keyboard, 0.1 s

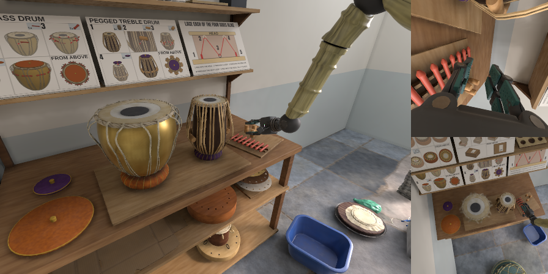R 243 451 982, -52 44 73, -5 -87 49, 38. Base. Camera 581, 0 46 89, 100 -1 0

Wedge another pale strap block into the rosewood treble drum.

> d5 f2 w10 k6 e2 l1
